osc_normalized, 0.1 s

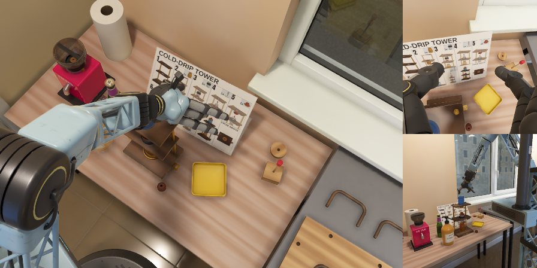R 717 260 419, 72 2 -70, 10 -99 7, 89, tips 0 -57 176, 30 125 157, 0 55 178, -30 121 160. Base. Camera 364 -162 1505, 26 27 -93, 77 -64 3

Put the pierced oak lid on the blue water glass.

[0.087, -0.091, -0.065, -0.011, -0.007, 0.040, -0.19, 0.000, 0.000, 0.000, 0.000, 0.000, 0.000, 0.000, 0.000, 0.000, 0.000, 0.008, -0.002, 0.000, 0.000, 0.000]
